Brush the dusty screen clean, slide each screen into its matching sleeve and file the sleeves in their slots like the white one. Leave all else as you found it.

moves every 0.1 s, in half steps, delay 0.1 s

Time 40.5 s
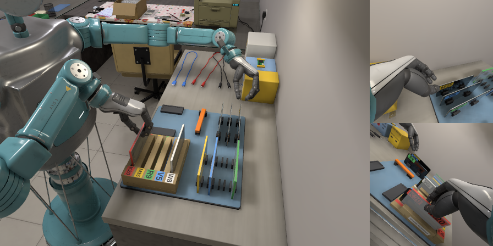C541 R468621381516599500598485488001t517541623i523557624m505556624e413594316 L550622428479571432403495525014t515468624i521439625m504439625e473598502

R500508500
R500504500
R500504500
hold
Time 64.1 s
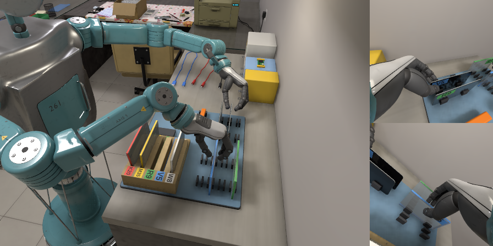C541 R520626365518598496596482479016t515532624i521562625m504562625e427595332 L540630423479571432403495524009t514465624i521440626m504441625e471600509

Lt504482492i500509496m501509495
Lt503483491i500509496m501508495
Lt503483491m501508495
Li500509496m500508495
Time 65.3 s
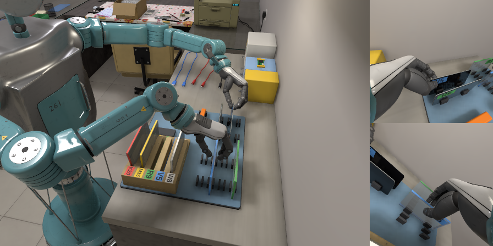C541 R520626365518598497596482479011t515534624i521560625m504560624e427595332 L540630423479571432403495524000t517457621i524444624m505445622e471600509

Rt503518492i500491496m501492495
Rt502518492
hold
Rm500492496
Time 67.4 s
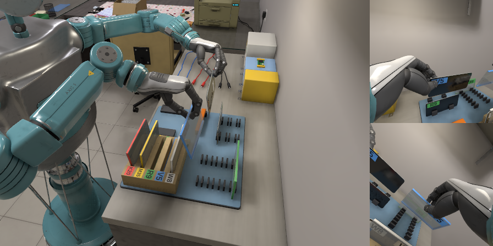C541 R502595370544590491588455485002t517539622i522556623m505556621e418586321 L520600426512562422409538516000t517456621i524444624m505445621e461593530

L472496504495498486500
L486498501498500494500
R500500500
hold
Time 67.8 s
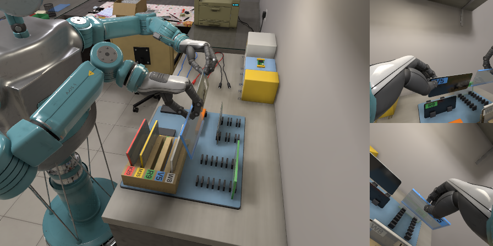C541 R502596370543590491588456485002t517539622i522556623m505556621e418586321 L515599427517558420413546514000t517456621i524443624m505445621e457598535

hold
hold
L502500494500500496500
L503502488500502494500
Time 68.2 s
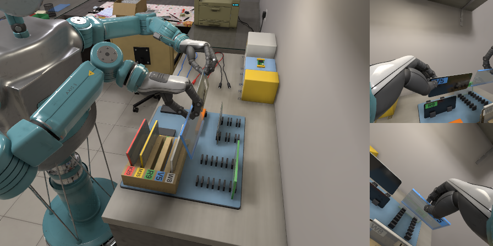C541 R502596370543590491588456485002t517539622i522556623m505556621e418586321 L515599426518557420413547514000t517456621i524443624m505445621e457598534

L507502482498504494500
L507502480498504494500e511504485
L505502480498504494500
L505502484498504494500
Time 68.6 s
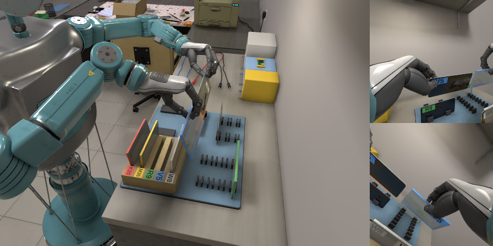C541 R502596370543590491588456485002t517539622i522556623m505556621e418586321 L516599423518556419415551516000t517456621i524443624m505445621e459599532

hold
hold
hold
L498498496
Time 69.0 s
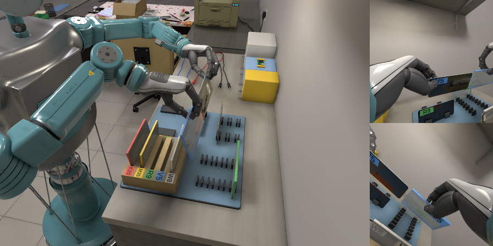C541 R502596370543590491588456485002t517539622i522556623m505556621e418586321 L516599421518555418416552517000t517456621i524443624m505445621e460600531

L498498492
R500500500 L497498490
L497500490
L497500490
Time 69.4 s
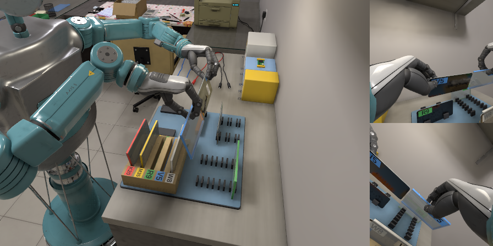C541 R502596370543590491588456485002t517539622i522556623m505556621e418586321 L516599419518555418416552517000t517456621i524443624m505445621e461600529

L497500490
L497500488
L497500488
L498498492
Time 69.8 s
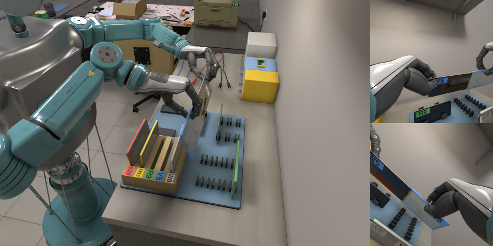C541 R502596370543590491588456485002t517539622i522556623m505556621e418586321 L515599417518555418416552517000t517456621i524443624m505445621e462601527

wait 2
L500500500
L500500498
L497500488
L494500474
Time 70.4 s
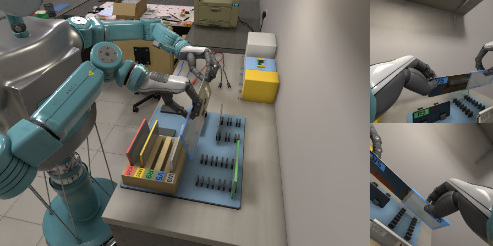C541 R502596370543590491588456485002t517539622i522556623m505556621e418586321 L515599416518555418416552517000t517456621i524443624m505445621e462601527

L489500457
L486500443
L486500437e527510448
L486500437e525508446
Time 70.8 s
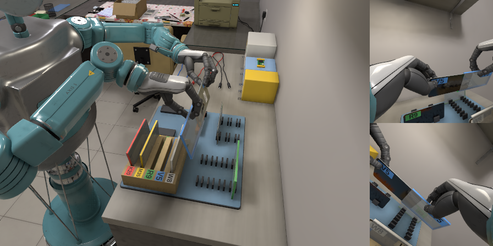C541 R502596370543590491588456485002t517539622i522556623m505556621e418586321 L512599406518555418416552517000t517456621i524443624m505445621e467604517

L484500439e521510445
L484498441e519510445
L489500451e513508455
L492500464e510506467
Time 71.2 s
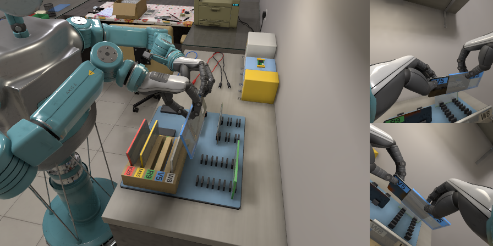C541 R502596370543590491588456485002t517539622i522556623m505556621e418586321 L509599394518555418416552517000t517456621i524443624m505445621e471606506

L495500482e505502484
hold
hold
hold
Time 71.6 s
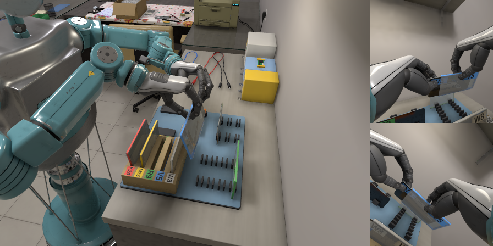C541 R502596370543590491588456485002t517539622i522556623m505556621e418586321 L508599390518555418416552517000t517456621i524443624m505445621e471606504

Lt498503500i500496500m500494501
Lt498507500m501495500
Li499495500m501495500
Lt499505500i500496500m500495500
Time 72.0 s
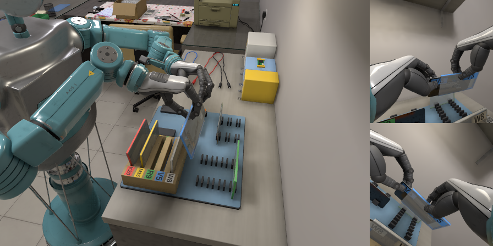C541 R502596370543590491588456485002t517539622i522556623m505555621e418586321 L508599390518555418416552517003t516459620i524441624m505441622e471606504

Lt499504502i499497500m499496502
Lt499502502i499499501m499499502
Lt499501502i498501501m499502502
Lt499502502m499501502
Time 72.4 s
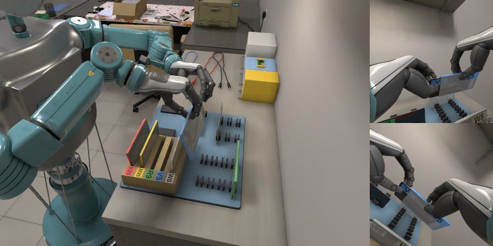C541 R502596370543590491589456485002t517539622i522556623m505555621e418586321 L508599390518555418416552517013t515465622i523437625m505437623e471606504

Lt499503501
Lt500502501
hold
hold
L503500514
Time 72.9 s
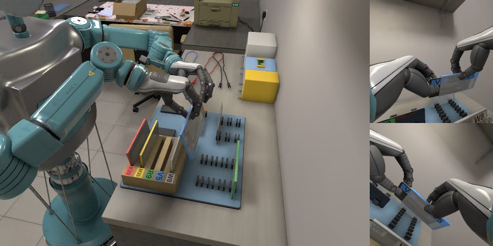C541 R502596370543590491589456485002t517539622i522556623m505555621e418586321 L508599390518555418416552517015t514468624i522438625m504438625e471606504

L508498528
L518494539t500501500
L524492537
L518492507
